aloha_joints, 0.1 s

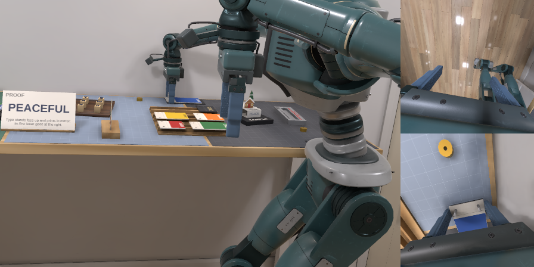R joints 74 76 -96 49 -79 72 -37, 378 -683 835, 0 0 -100, 14 -99 0, 75. L joints 58 97 -38 133 -74 102 -140, 276 366 1044, 0 0 -100, 0 -100 0, 110. Torso joints 384. Base. Camera 379 1194 1264, -6 -96 -29, -100 4 8
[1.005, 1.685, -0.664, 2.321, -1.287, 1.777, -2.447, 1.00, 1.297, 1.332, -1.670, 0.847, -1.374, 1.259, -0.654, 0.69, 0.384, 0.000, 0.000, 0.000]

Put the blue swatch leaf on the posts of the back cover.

[1.005, 1.684, -0.664, 2.321, -1.287, 1.777, -2.447, 1.00, 1.297, 1.332, -1.670, 0.847, -1.374, 1.259, -0.655, 0.83, 0.384, 0.000, 0.000, 0.000]
